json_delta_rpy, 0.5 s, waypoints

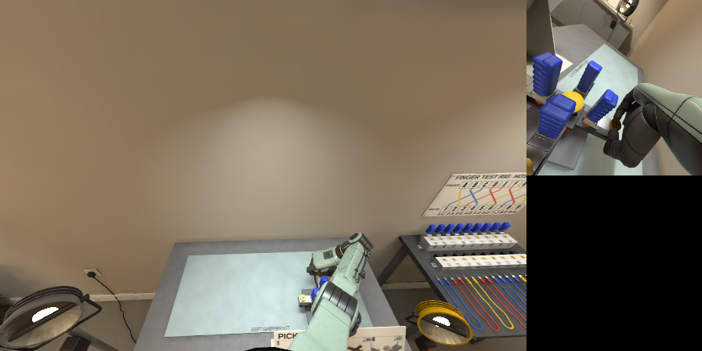R 570 -226 110, 0 1 -100, 3 100 1, 9, tips 22 37 128, 24 76 131, 8 53 89, -13 50 79. Base. Camera 117 6 1010, 80 5 -60, 7 -100 0

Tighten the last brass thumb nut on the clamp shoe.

{"arm": {"position": {"x": -0.2, "y": -0.4, "z": 0.1}, "thumb": {"thumb_x": -14.9, "thumb_y": 0.3, "thumb_z": -0.1}, "index": {"index_x": 13.2, "index_y": -0.5, "index_z": 0.0}, "middle": {"middle_x": 0.0, "middle_y": 0.0, "middle_z": 0.1}, "ring": {"ring_x": 0.0, "ring_y": 0.0, "ring_z": -0.8}}, "base": {"forward": 0.1, "left": 0.0, "turn_left": 0.0}}
